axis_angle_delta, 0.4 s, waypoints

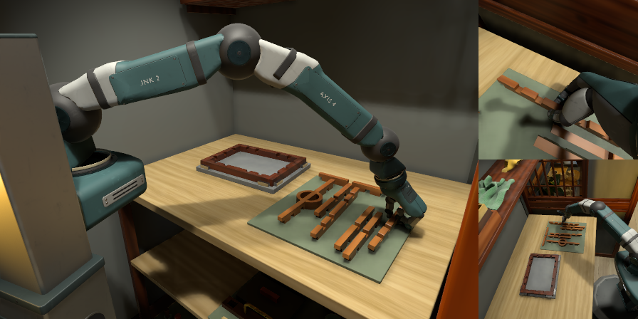R 414 -623 23, 47 20 -86, -32 -87 -37, 3, tips 16 33 123, 16 57 123, 6 44 72. Base. Camera -347 -526 452, 86 37 -36, 38 -92 -3

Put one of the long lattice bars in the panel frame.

position: 0.1 0.2 1.8; rotation: 0.98 -0.05 0.20 0.5; gripper: 0.0; thumb: 0.1 1.3 -0.4; index: 0.1 -0.9 -0.3; middle: 0.0 0.0 -0.5
base: 0.0 0.0 0.0
